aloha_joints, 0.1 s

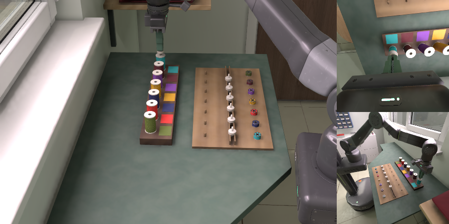R joints 36 68 35 0 78 -42, 606 -475 112, 0 0 -100, -11 99 0, 4. Torso joints 414. Camera 309 893 813, 16 -81 -57, -98 -18 -2
[0.626, 1.180, 0.609, 0.002, 1.354, -0.737, 0.04, 0.414]

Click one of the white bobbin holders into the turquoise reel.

[0.626, 1.194, 0.612, 0.002, 1.337, -0.737, 0.00, 0.414]
